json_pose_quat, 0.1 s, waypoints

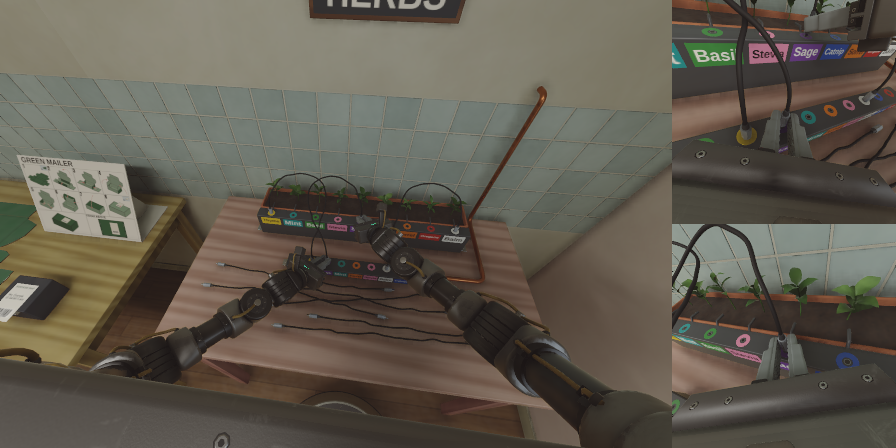R 698 -8 124, 81 37 -46, 42 -91 1, 11. L 560 101 60, 76 -45 -46, -51 -86 0, 11. Base. Camera 120 9 803, 62 8 -78, 12 -99 0
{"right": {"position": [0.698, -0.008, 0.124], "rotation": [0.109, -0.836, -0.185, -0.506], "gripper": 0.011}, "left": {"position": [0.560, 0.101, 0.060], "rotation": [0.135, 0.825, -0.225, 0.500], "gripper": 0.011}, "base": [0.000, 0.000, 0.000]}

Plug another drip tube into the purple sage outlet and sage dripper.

{"right": {"position": [0.699, -0.010, 0.100], "rotation": [0.102, -0.848, -0.189, -0.485], "gripper": 0.000}, "left": {"position": [0.560, 0.104, 0.038], "rotation": [0.129, 0.838, -0.229, 0.478], "gripper": 0.000}, "base": [0.000, 0.000, 0.001]}
